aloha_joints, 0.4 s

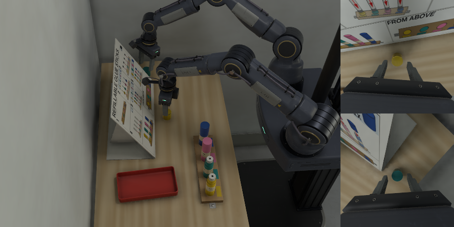R joints 23 58 7 58 -22 55 -51, 621 -375 64, 11 9 -99, 66 -75 0, 54. L joints -38 77 -16 55 -1 59 17, 544 -115 63, 0 0 -100, -29 -96 0, 55. Torso joints 557. Base. Camera 636 1059 1430, -6 -64 -77, -100 7 1
[-0.668, 1.349, -0.285, 0.964, -0.015, 1.033, 0.294, 0.50, 0.397, 1.008, 0.124, 1.012, -0.379, 0.964, -0.888, 0.49, 0.557, 0.000, 0.000, 0.000]

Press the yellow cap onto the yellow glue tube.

[-0.646, 1.420, -0.281, 0.951, -0.016, 0.971, 0.294, 0.50, 0.397, 1.008, 0.124, 1.012, -0.379, 0.963, -0.888, 0.49, 0.557, 0.000, 0.000, 0.001]
